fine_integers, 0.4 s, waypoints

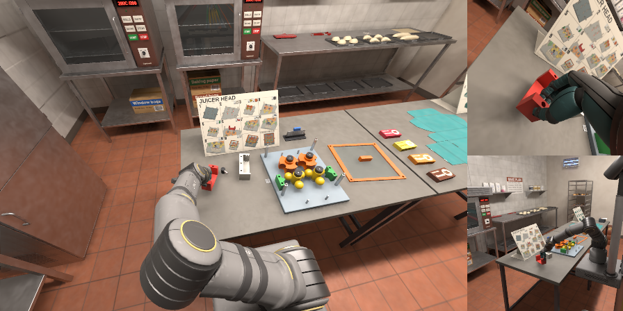R 467 169 83, 0 0 -100, 91 -41 0, 11, tips 13 26 104, 18 50 105, 4 50 106. Base. Head -12 47. Camera 18 144 713, 67 -14 -73, -20 -98 0
46694,16907,8346,26353,17072,-58,1106,1252,2626,10430,1809,4990,10514,368,4994,10581,0,0,0,-2016,8194

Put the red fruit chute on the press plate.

48169,136,13654,29215,10722,-294,0,1296,4037,10010,1695,4008,10113,332,4372,10307,-5,-6,0,-2024,8192
